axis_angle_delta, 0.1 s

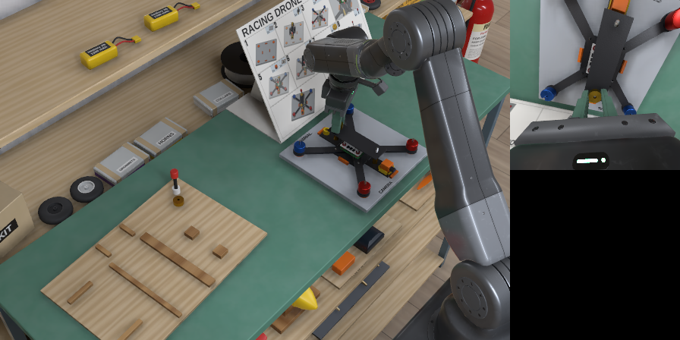R 594 -253 930, 0 0 -100, -36 93 0, 22. Base. Camera -73 733 2004, 47 -50 -73, -72 -70 1

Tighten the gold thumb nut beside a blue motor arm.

position: 0.0 0.0 -0.1; rotation: 0.00 0.00 -1.00 16.9; gripper: 0.0
base: 0.0 0.0 0.0
